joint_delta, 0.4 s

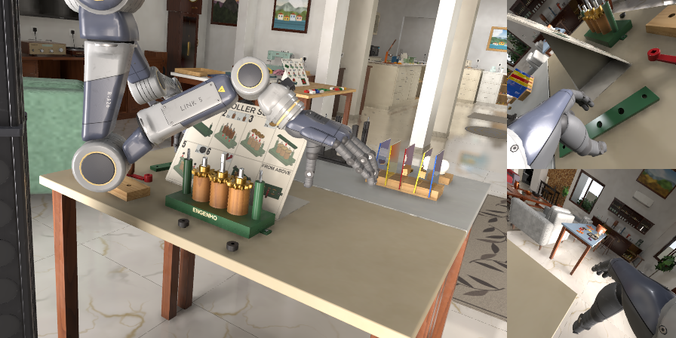R joints 25 2 -7 118 -19 -67 28, 461 -381 244, 31 -14 -94, 66 -68 32, 96, tips 15 -12 123, 21 106 124, 4 106 125, -13 107 122, -28 104 102. L joints 36 42 40 42 3 -101 -128, 409 467 45, 0 0 -100, -41 91 0, 72, tips 15 -3 125, 24 -90 125, 7 -91 125, -10 -40 66, -21 -39 60. Torso joints 691. Base. Camera 3 -998 479, 40 87 -30, 91 -39 10

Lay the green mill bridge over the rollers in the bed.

Rt500500500i500500500r500500500 L518505494433496555487488t500494500i500509500m500507500r500500500l500500500 B500500500
